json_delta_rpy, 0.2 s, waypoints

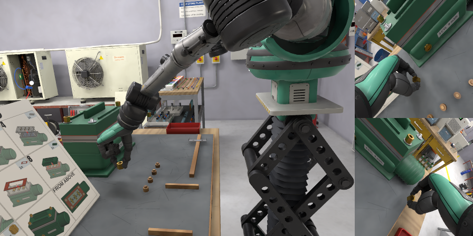R 498 -136 122, -1 -1 -100, 98 20 -1, 5, tips 15 32 124, 16 59 126, 7 45 63, -10 43 56, -22 42 51. L 486 239 72, -1 0 -100, -97 22 1, 5, tips 15 -33 124, 16 -60 125, 6 -45 63, -10 -42 56, -22 -41 51. Base. Camera 213 852 374, 16 -95 -27, -99 -15 -6

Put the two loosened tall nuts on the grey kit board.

{"right": {"position": {"x": -12.0, "y": -8.0, "z": -51.3}, "rotation": {"roll": 0.0, "pitch": 0.5, "yaw": 2.0}, "grip": 0.00, "thumb": {"thumb_x": 2.3, "thumb_y": 14.1, "thumb_z": -4.1}, "index": {"index_x": 2.1, "index_y": -14.7, "index_z": -5.1}, "middle": {"middle_x": 0.0, "middle_y": -0.5, "middle_z": 0.2}, "ring": {"ring_x": -0.3, "ring_y": -0.5, "ring_z": 0.1}, "little": {"little_x": 0.7, "little_y": -0.9, "little_z": 0.7}}, "left": {"position": {"x": -0.8, "y": 4.0, "z": -30.4}, "rotation": {"roll": 0.0, "pitch": 0.0, "yaw": -1.7}, "grip": 0.00, "thumb": {"thumb_x": 2.1, "thumb_y": -13.8, "thumb_z": -4.5}, "index": {"index_x": 2.1, "index_y": 13.7, "index_z": -4.8}, "middle": {"middle_x": -0.1, "middle_y": 0.5, "middle_z": 0.2}, "ring": {"ring_x": -0.1, "ring_y": -0.2, "ring_z": -0.4}, "little": {"little_x": 0.6, "little_y": 0.4, "little_z": 0.1}}, "base": {"forward": -0.1, "left": 0.1, "turn_left": 0.0}}
